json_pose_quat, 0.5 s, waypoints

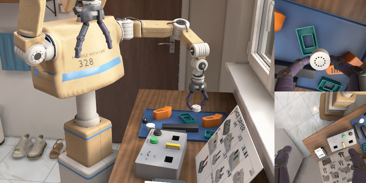R 342 -224 1364, 0 0 -100, 0 100 0, 126, tips 0 -74 146, 0 74 147. L 399 415 932, 0 0 -100, 64 77 1, 38, tips 0 27 145, 0 -27 146. Base. Camera 1117 -924 1626, -60 71 -38, 77 64 -1
{"right": {"position": [0.342, -0.224, 1.364], "rotation": [0.001, 0.000, -1.000, 0.000], "gripper": 0.126, "thumb": [0.000, -0.074, 0.146], "index": [0.000, 0.074, 0.147]}, "left": {"position": [0.399, 0.415, 0.932], "rotation": [0.001, 0.339, 0.941, 0.003], "gripper": 0.038, "thumb": [0.000, 0.027, 0.145], "index": [0.000, -0.027, 0.146]}, "base": [0.000, 0.000, 0.000]}

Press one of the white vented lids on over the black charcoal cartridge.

{"right": {"rotation": [0.000, 0.000, -1.000, -0.001]}, "left": {"position": [0.392, 0.224, 0.966], "rotation": [-0.002, 0.322, 0.947, -0.003], "gripper": 0.023, "thumb": [0.000, -0.002, 0.133], "index": [0.000, 0.014, 0.127]}}
